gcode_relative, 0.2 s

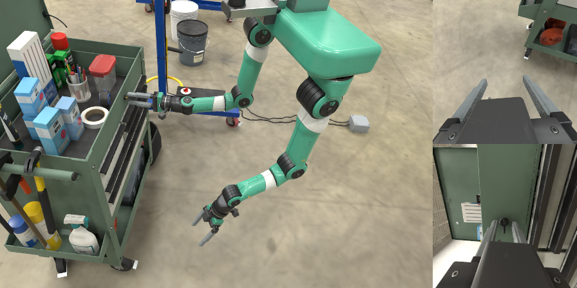R 467 -350 966, 90 -43 0, 2 5 -100, 32. L 329 200 694, 48 0 -88, 0 -100 0, 80. Base. Camera 569 763 1853, -30 -62 -72, -94 34 9

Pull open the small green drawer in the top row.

T1 G91 G1 X-0.5 Y1.4 Z-0.1 A0.1 B0.0 C0.1 S31.5
